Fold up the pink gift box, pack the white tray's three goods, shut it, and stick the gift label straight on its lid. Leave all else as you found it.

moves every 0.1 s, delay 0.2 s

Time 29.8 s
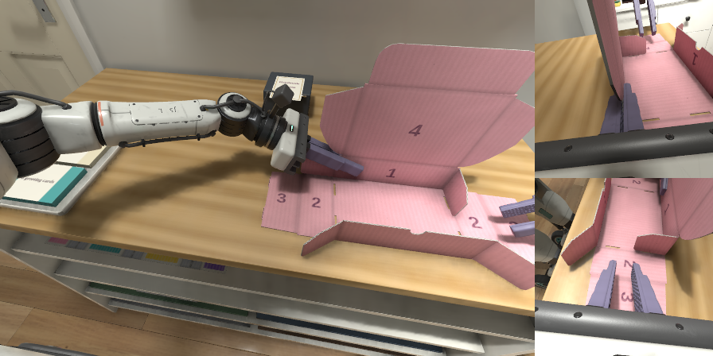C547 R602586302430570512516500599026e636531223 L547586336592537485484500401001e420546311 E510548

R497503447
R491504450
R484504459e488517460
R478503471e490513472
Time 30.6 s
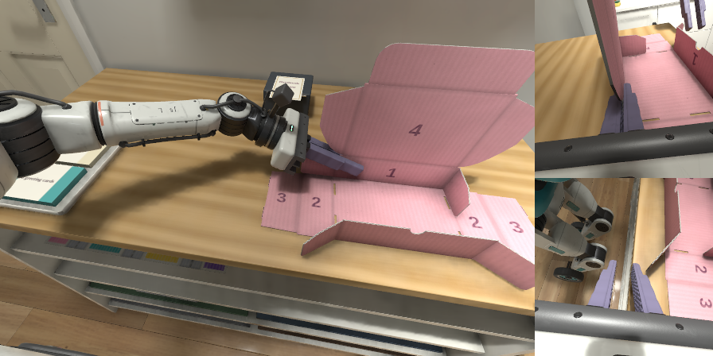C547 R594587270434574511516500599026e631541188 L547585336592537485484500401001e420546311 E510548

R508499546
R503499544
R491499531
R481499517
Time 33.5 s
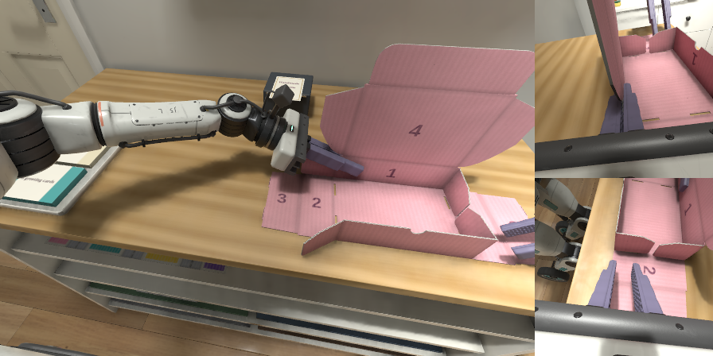C547 R598586297435575511516499599026e637532215 L547586336592537485484500401001e420546311 E510548

R526497510514469482500e497487519
R523497509515467481500
R522497508514467481500
R518502504510467482500
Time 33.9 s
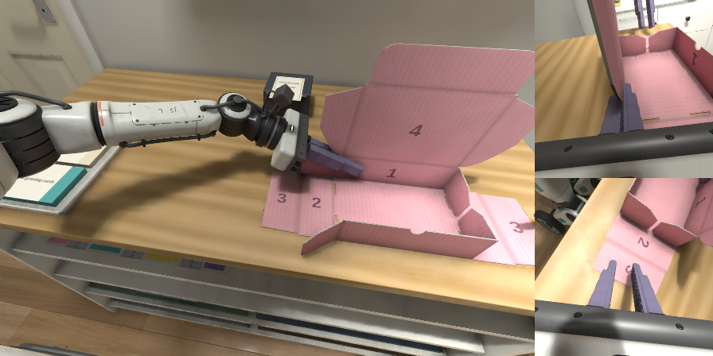C547 R614584302451587506478480595026e636528224 L547585336592537485484500401001e420546311 E510548

R513506501506466483500
R512508500504465483500
R512508500503465483500
R513507500503466483500
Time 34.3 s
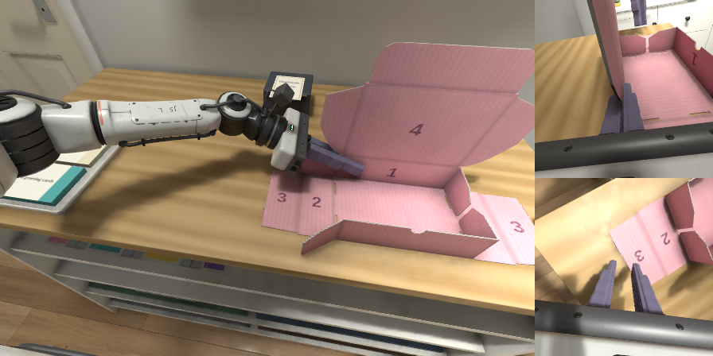C547 R622585304474596501429480567026e635525228 L547585336592537485484500401001e420546311 E510548

R512506501503468484500
R507504501502480490500
hold
hold
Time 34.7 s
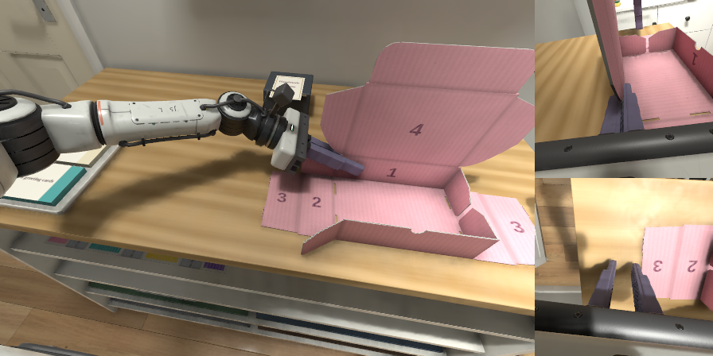C547 R627588304499600499402500522026e635525230 L547585336592537485484500401001e420546311 E510548

R500500500500500500500
hold
R499501501500500500514
R499507501 L500502500499500501500
R499512502500499500500 L500502501498500501500
R498512501e500499501 L500502501497501501500
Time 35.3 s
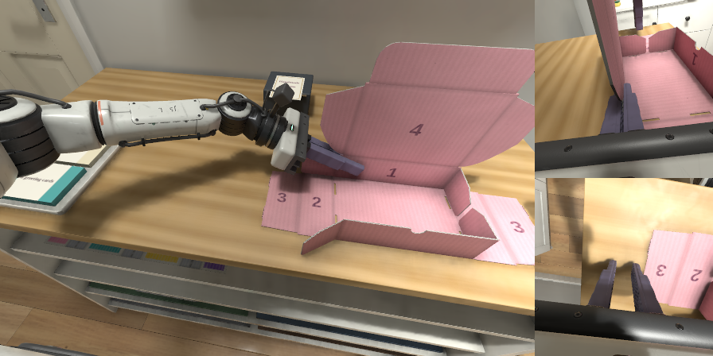C547 R628588304503600500401503516026e635525230 L547585336592537485484500401001e420546311 E510548

R496509501 L500502501497500501500
R494505501 L500502501497500501500
R494502501 L500502501497500501500
R495498501500500501500
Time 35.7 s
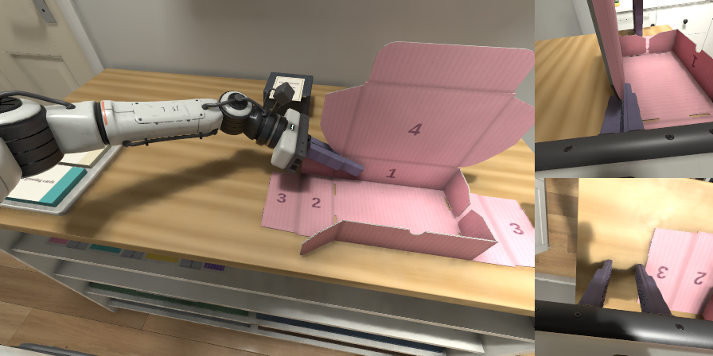C547 R627593304503600500401503515040e635526230 L547586336591537483483496401001e421546311 E510548

R497496501500500502500
R497493501501500506500
R497492501502500511500
R497491502502500515500
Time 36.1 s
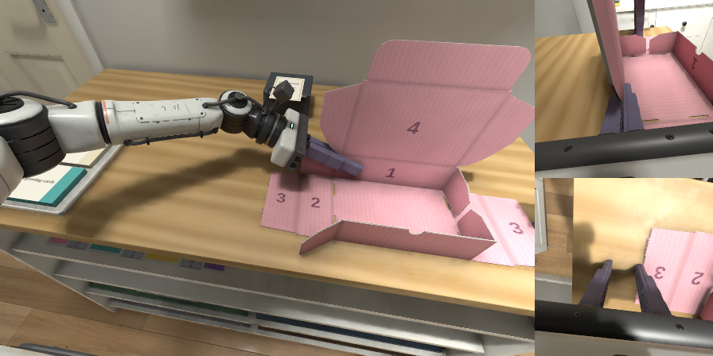C547 R626593305502600500401502515040e635526231 L547586336591537482483493402001e422546311 E510548

R496490502502500516500
R496492501502500513500
R497495501502500509500
R498497501502500506500
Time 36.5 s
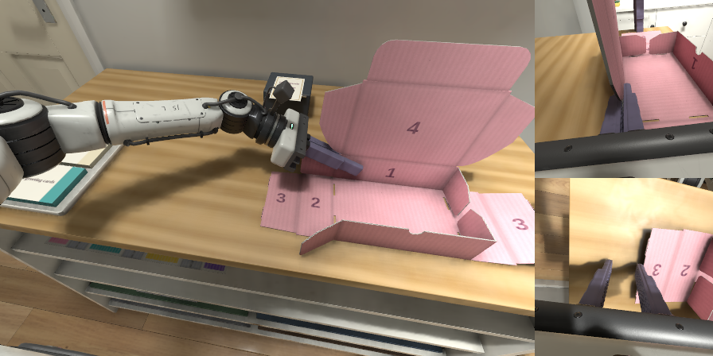C547 R625589305483599502403483515040e635526229 L547586336591537482484493402001e422546311 E510548

R497497501501500505500
R497497501501500505500e501509501
R497497502501499506500e501517502
R497498501501500506500e500522503 Le501501500
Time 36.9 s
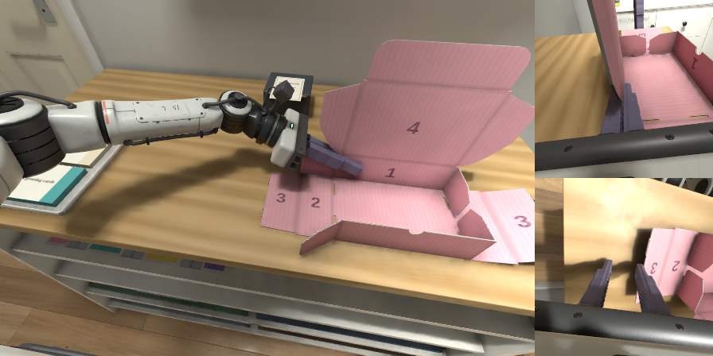C547 R624587305472596504405472515040e636527228 L547586336591537482484493402001e422546311 E510548

R497498501501500506500e500525503 Le501499500
R496499500501500507500e498527505
R494500501501500507500e497529505
R493501501501500508500e496527506
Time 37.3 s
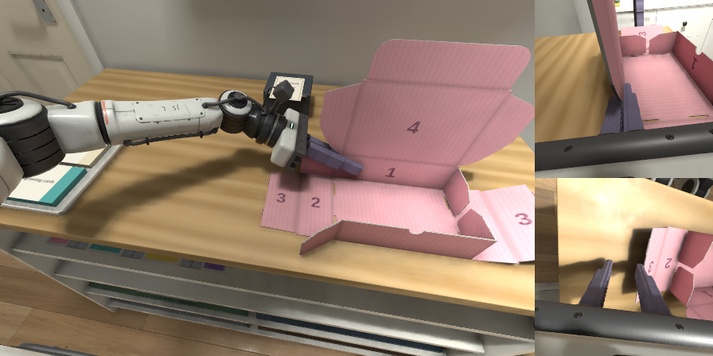C547 R623586305465594505407465514040e636536229 L547586336591537482484493402001e421546311 E510548

R493501501501500508500e495526507
R492501501501500508500e494525507
R488502501500500508500e496516503
R484503502500500507500e498508500
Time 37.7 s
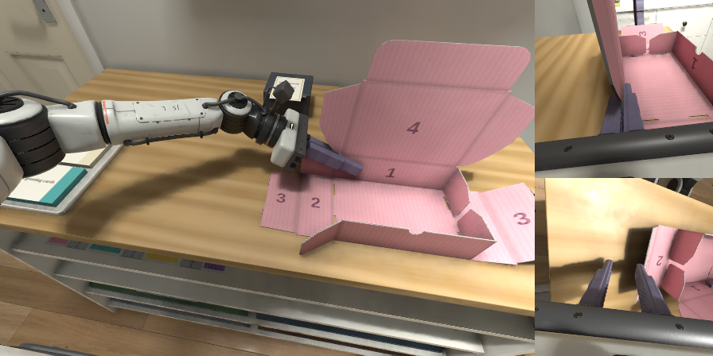C547 R620585306454588507412453513040e634547231 L547586336591537482484493402001e422546311 E510548

R482502503e499505499
R483499503e499503499
R484492502e499501501 L501502499501500500500
R484486502 L501502499503500500500
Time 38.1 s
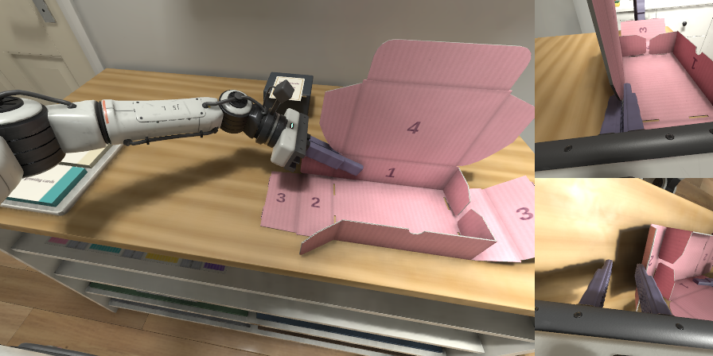C547 R614586307446584508417446513040e633552232 L547586336591537482484493402001e422546311 E510548

R482484503 L501502499503500500500
R479484504 L501502499503500500500
R476487504 L500502499503500500500
R474490504 L500502499503500500500
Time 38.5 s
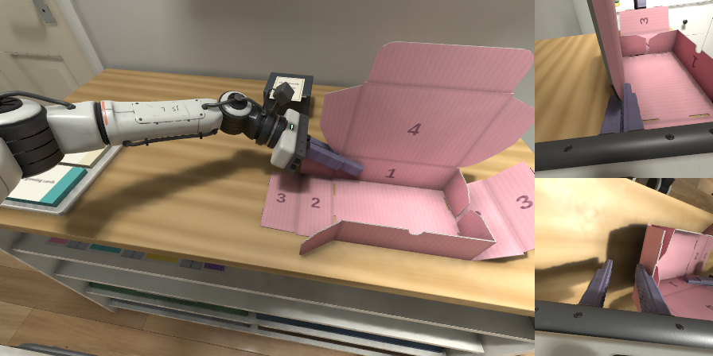C547 R607581308446584508417446513040e633552233 L547586336591537483483496401001e421546311 E510548

R473494504500500499500
R472497504500500498500
R474501504499500495500
R478504504499500492500e497497513
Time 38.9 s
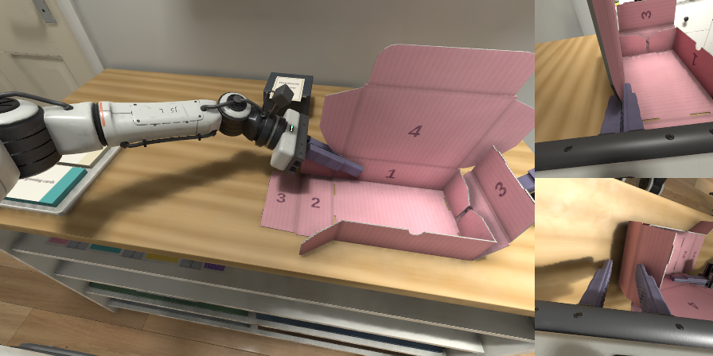C547 R597577309447584508417446513040e632553237 L547586336592537484483500401001e420546311 E510548

R482507503498500488500e498491513
R488510502497500484500e497488516
R492513502497500481500e496487517
R494517501497500481500e495488517
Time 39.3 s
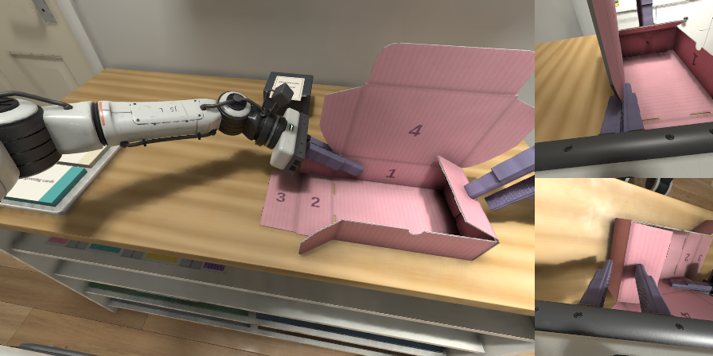C547 R586577311459591506410458514040e630551242 L547586336591537484483500401001e420546311 E510548

R497520500497500482500e494488517
R500521500498499484500e495492513
R502520500498499488500e496492510
R504517500499500491500e499493504
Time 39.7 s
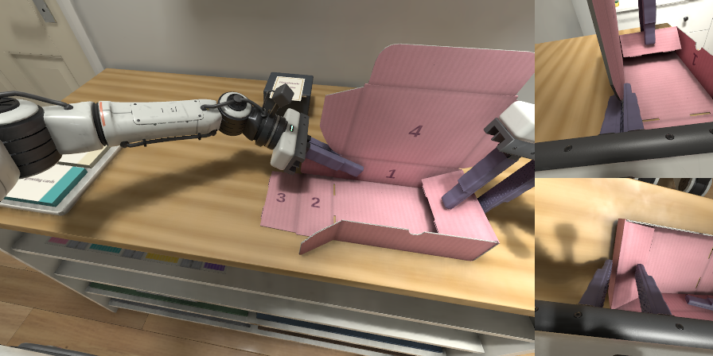C547 R583583311482598503403482515040e628546250 L547586336591537484483500401001e421546311 E510548

R504509500
R501503500500500499500
hold
hold
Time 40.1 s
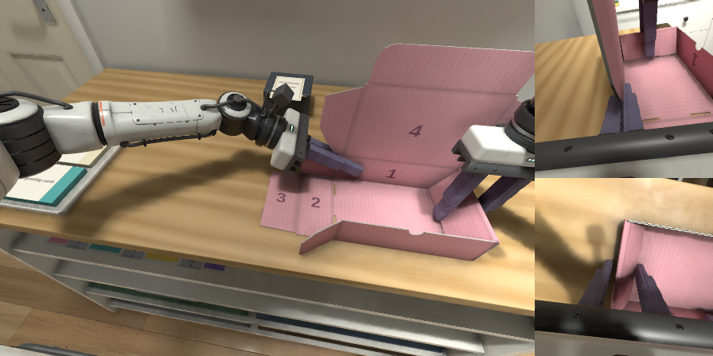C547 R584591311500600500401500515040e627543253 L547586336592537484483500401001e420546311 E510548

R503500500500500500460
R505500499
R506500499
R504500500
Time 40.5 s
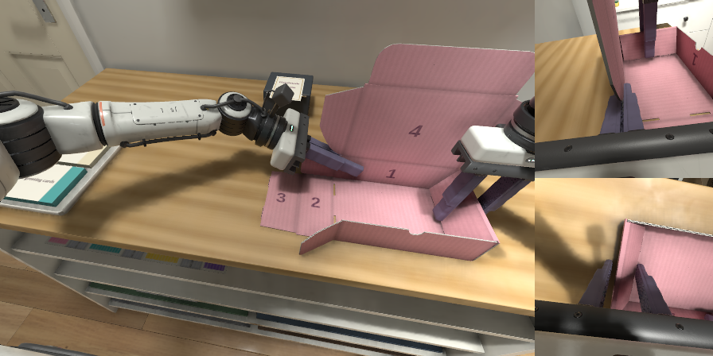C547 R584591311500600500401500515040e627543253 L547586336592537484483500401001e420546311 E510548

R503500500
R504500499
hold
L500502501501500500500
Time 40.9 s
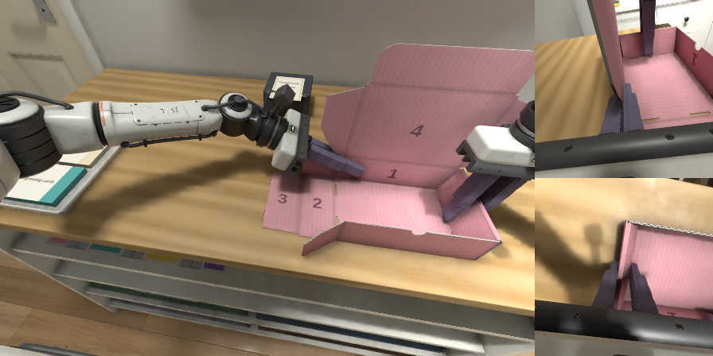C547 R585591311499600500401499515019e628543251 L547586335592537484483499401001e421546311 E510548

hold
hold
R499503501500499500507
R499506501
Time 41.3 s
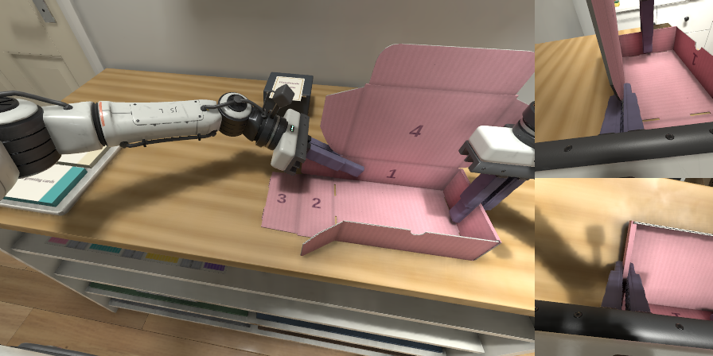C547 R586591311500600500401500516006e628543251 L547586336592537485483500401001e420546311 E510548

R499509500
R499511500
R499512500
R499513500500499501507
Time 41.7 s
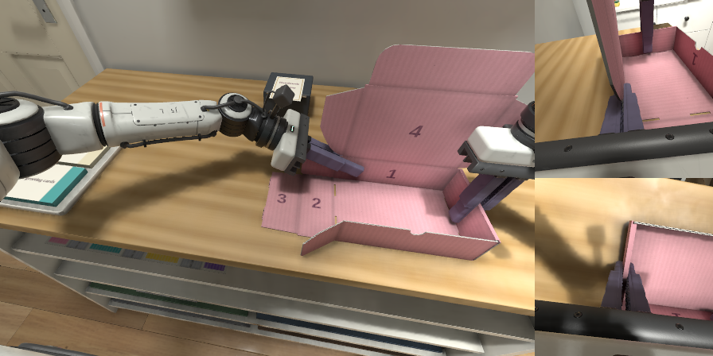C547 R587591311500600500401500516006e628543252 L547586336592537485484500401001e421546311 E510548

hold
hold
R499508499
R499504499
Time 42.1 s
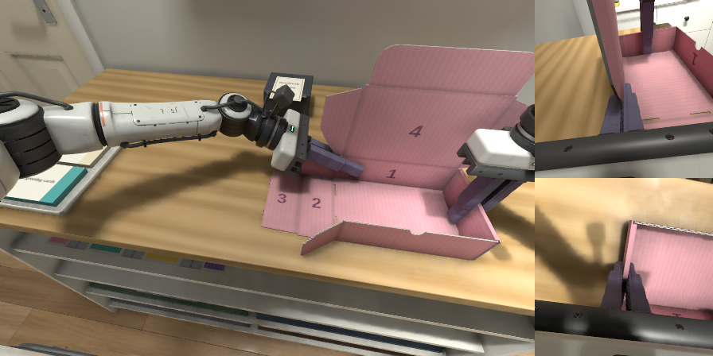C547 R587592311500600502401500516007e628543251 L547586336592537485484500401001e421546311 E510548

R499503500
hold
hold
L500501500
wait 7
L500500500500500500525
hold
hold
hold
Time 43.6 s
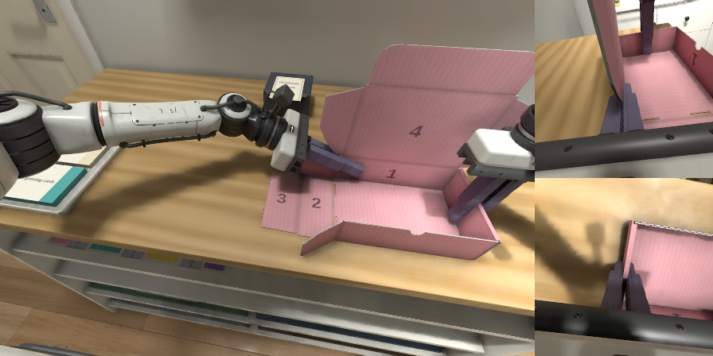C547 R586592311500600501401500515006e628543251 L547586335592537485484500401001e420546311 E510548

hold
hold
L496500502500500502500
L477501504501499509500
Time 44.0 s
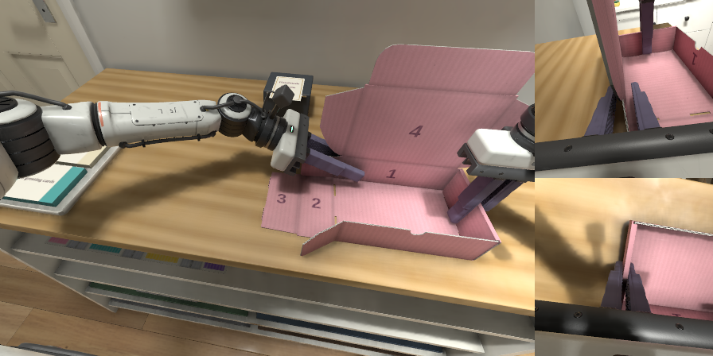C547 R586592311500600501401500515006e628543251 L547586335592537485484500401026e420546311 E510548

L458501507503499515500
L448500509503499518500
L447500508502500519500
L448500509502500519500e484463490
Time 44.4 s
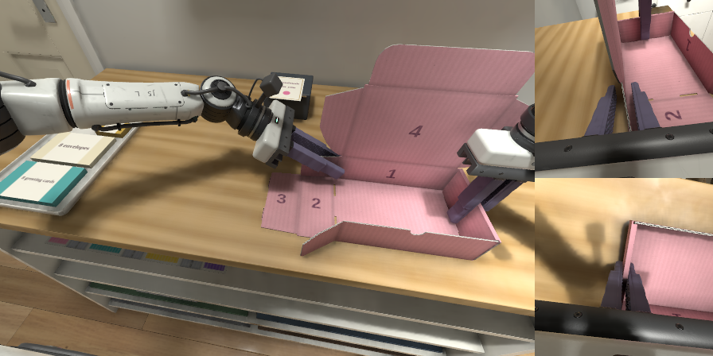C547 R586592311500600501401500515006e628543251 L535586337585551487485501401026e415538310 E510548

L455500513502500517500e493469493
L478499523502501512500
L502500529501501507500
R500503499 L524501517
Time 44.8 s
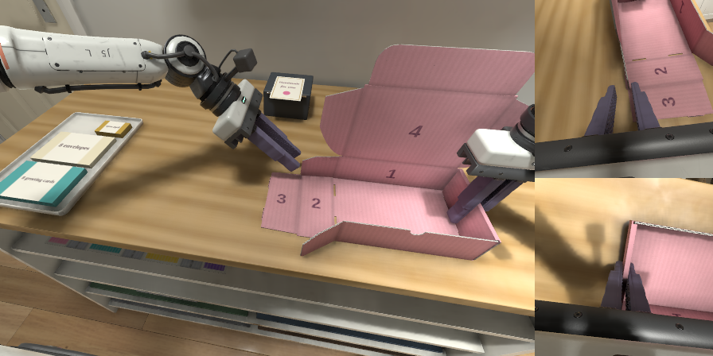C547 R586592311500600501401500515006e628543251 L514585343570571490486500401026e408522306 E510548

L533501497
L526501477500500496500
L516501463499499492500
L515501456499496488500e476503492
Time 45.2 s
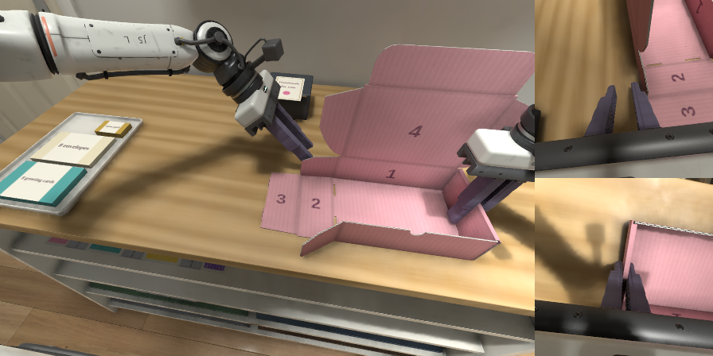C547 R586592311500600501401500515006e628543251 L523585347567574489484499401026e419521310 E510548

L522501457499494485500e482505494
L530500471498492485500
L534500486498490486500
L532501496499490488500
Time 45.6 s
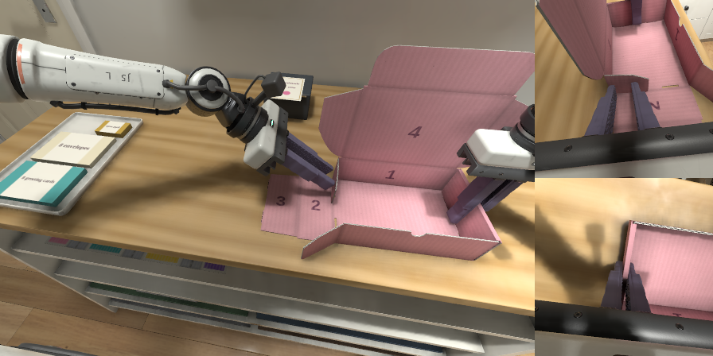C547 R586592311500600501401500515006e628543251 L532586329580560494491501400026e411522308 E510548

R499503500499500500500 L525501504500491490500
L516500507500495493500
L508500507
L503500505
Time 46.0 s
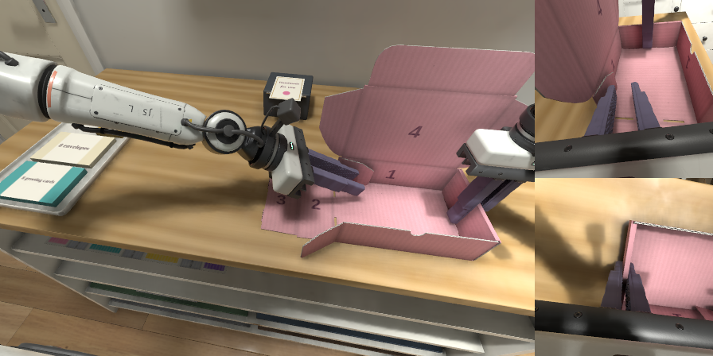C547 R586592311500600501401500515006e628543251 L545586327589546505505500400026e416526310 E510548

R500503499 L502500502
hold
hold
L496500496500501500500
L488500491500503502500
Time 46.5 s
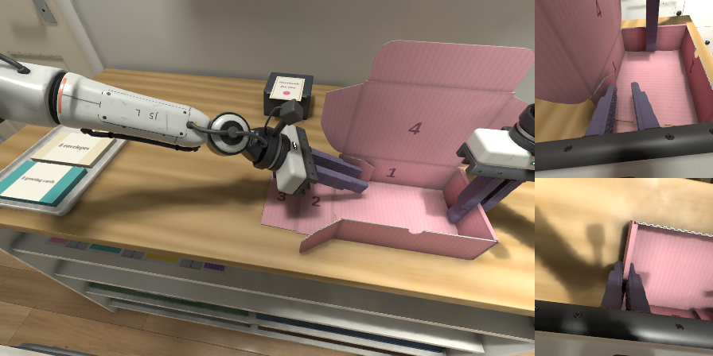C547 R586592311500600501401500516006e628543251 L546586329590544505506500400026e417528311 E510548

L471500490500506508500
L457499492501510514500
L450499489501512516500
L448500482501513517500
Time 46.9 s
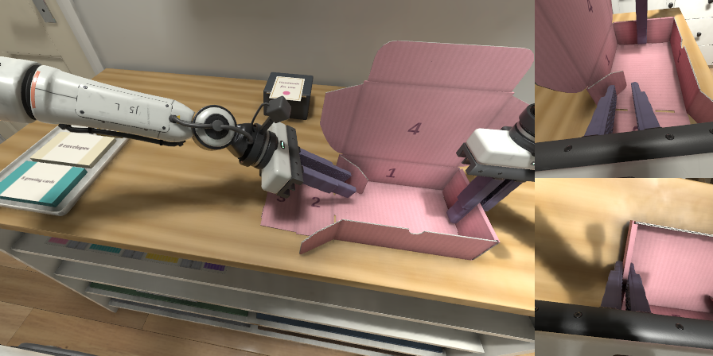C547 R586592311500600501401500516006e628543251 L540586326587549501501500400026e412526309 E510548

L450500472501509517500
L454500464501503516500
L464500455501501510500e481467475
L476501450e482477477
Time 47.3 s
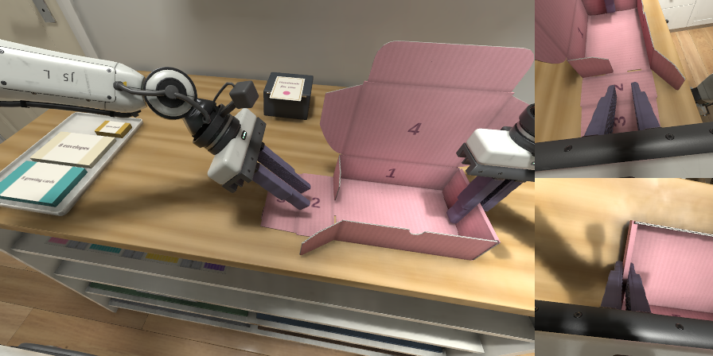C547 R586592311500600501401500516006e628543251 L518585318573568490485500401026e401516302 E510548

L486503448e484491483
L494504449499500501500e491499491
L503505456e503498501
L513504466500500501500e515497512
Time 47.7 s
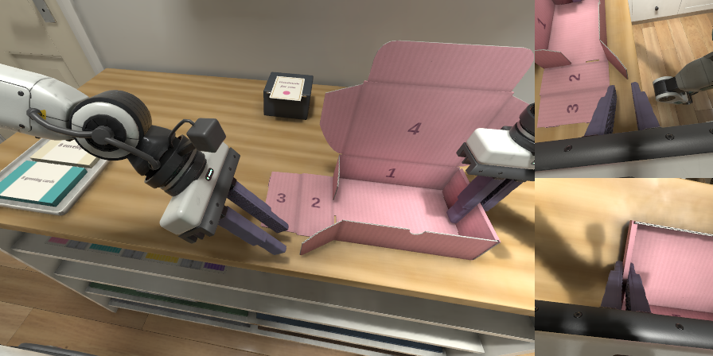C547 R586592311500600501401500515006e628543251 L506586297567574490485501401026e393507292 E510548

L524503480e528497521
L529502495e535495521
L521501518
L510499538
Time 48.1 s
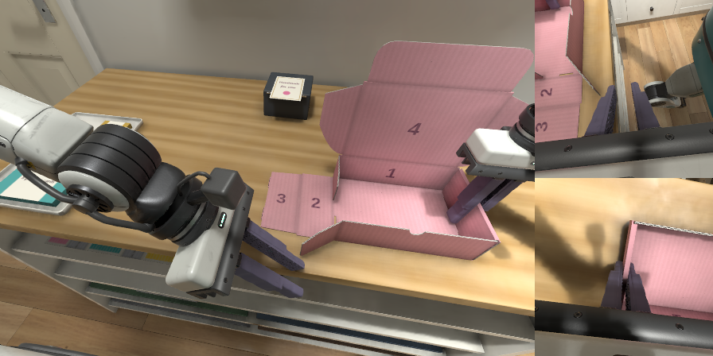C547 R586592311500600501401500515006e628543251 L513587282566575491485501401026e399505296 E510548

L507499545
L511498542
L518499527
L523500511
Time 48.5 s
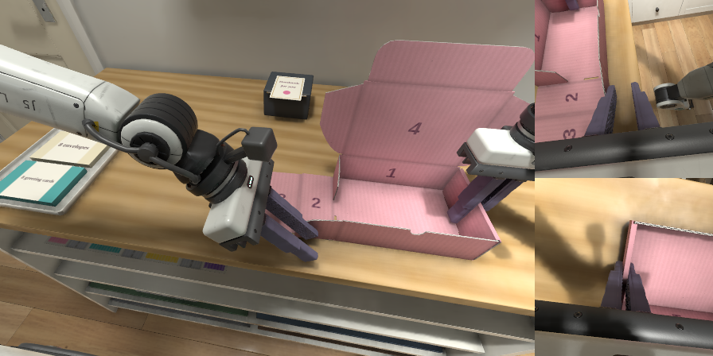C547 R586592311500600501401500515006e628543251 L519587297566575490485500401026e404509301 E510548

L525500501e526493510
L524499497e526489507
L525500493e528489506
L526500490e530489505
